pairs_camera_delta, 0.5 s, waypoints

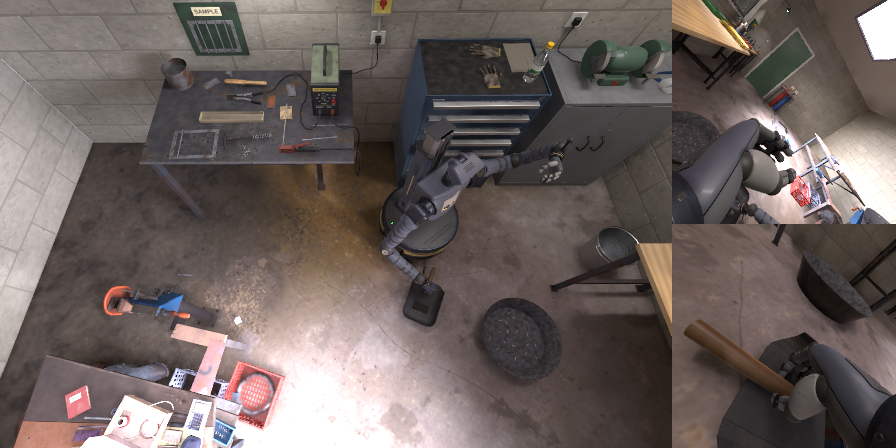R 642 442 2248, 3 37 93, 92 35 -17, 22, tips 16 28 124, 21 65 125, 4 65 125, -12 65 122, -27 61 109. L 1034 -250 1607, -93 35 -15, -38 -84 38, 17, tips 15 -30 125, 22 -63 127, 4 -62 126, -13 -63 122, -29 -65 111. Base. Camera 2280, -1 -41 -91

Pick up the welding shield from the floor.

R: position x=-19 y=-1 z=-112 rotation rx=+29.7 ry=+11.3 rz=-5.3 grip=-15 thumb thumb_x=+3 thumb_y=+37 thumb_z=-17 index index_x=-1 index_y=-22 index_z=-8 middle middle_x=+0 middle_y=-10 middle_z=-4 ring ring_x=+0 ring_y=-6 ring_z=-2 little little_x=+0 little_y=+0 little_z=+0 | L: position x=+7 y=+93 z=+22 rotation rx=-0.2 ry=-1.5 rz=-3.4 grip=+34 thumb thumb_x=+0 thumb_y=+17 thumb_z=+0 index index_x=-1 index_y=-17 index_z=-2 middle middle_x=+0 middle_y=-19 middle_z=-1 ring ring_x=+0 ring_y=-18 ring_z=-1 little little_x=+2 little_y=-18 little_z=-2 | base forward=+0 left=+0 turn_left=+0.0
